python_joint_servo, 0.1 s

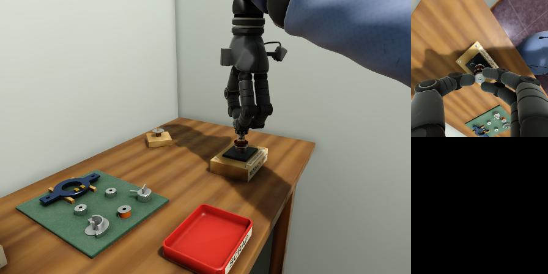R joints 20 -9 -4 89 -22 -110 -150, 790 -69 96, 1 0 -100, -100 6 -1, 11, tips 0 -19 158, 15 14 160, -15 13 160. Torso joints 930. Base. Camera 287 188 289, 88 -31 -37, -33 -94 1
arm.servo_j([0.347, -0.158, -0.065, 1.548, -0.376, -1.919, -2.610])
arm.gripper.move(0.011)
arm.move_thumb(0.000, -0.019, 0.158)
arm.move_index(0.015, 0.014, 0.160)
arm.move_middle(-0.015, 0.013, 0.160)
torso.move(0.930)
base.move(0.000, 0.000, 0.000)

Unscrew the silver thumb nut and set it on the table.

arm.servo_j([0.345, -0.131, -0.114, 1.551, -0.254, -1.911, -2.470])
arm.gripper.move(0.018)
arm.move_thumb(0.000, -0.023, 0.158)
arm.move_index(0.015, 0.019, 0.160)
arm.move_middle(-0.015, 0.017, 0.160)
